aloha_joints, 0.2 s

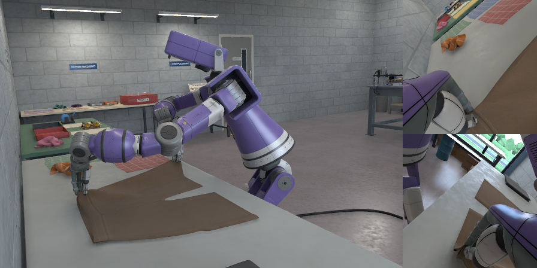R joints 100 39 -91 128 90 -57 -31, 289 10 882, 0 0 -100, -42 91 0, 0, tips 15 46 121, 18 59 125, 4 56 124, -12 53 122. L joints 84 32 -32 47 77 -78 -69, 637 274 846, 4 2 -100, -42 91 0, 0, tips 16 -42 122, 16 -58 125, 3 -56 125, -12 -51 122. Torso joints 408. Base. Camera 262 1462 1257, -6 -98 -18, -100 7 -5
[1.468, 0.552, -0.552, 0.825, 1.338, -1.369, -1.212, 0.00, 0.016, -0.042, 0.122, 0.016, -0.058, 0.125, 0.003, -0.056, 0.125, -0.012, -0.051, 0.122, 1.746, 0.678, -1.582, 2.242, 1.565, -0.989, -0.535, 0.00, 0.015, 0.046, 0.121, 0.018, 0.059, 0.125, 0.004, 0.056, 0.124, -0.012, 0.053, 0.122, 0.408, 0.000, 0.000, 0.000]

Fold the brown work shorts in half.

[1.473, 0.564, -0.549, 0.843, 1.341, -1.384, -1.199, 0.00, 0.019, -0.069, 0.108, 0.020, -0.037, 0.116, 0.005, -0.047, 0.121, -0.012, -0.052, 0.122, 1.789, 0.646, -1.570, 2.262, 1.582, -0.997, -0.473, 0.00, 0.019, 0.070, 0.108, 0.020, 0.038, 0.116, 0.004, 0.047, 0.120, -0.012, 0.053, 0.122, 0.408, 0.000, 0.000, 0.000]
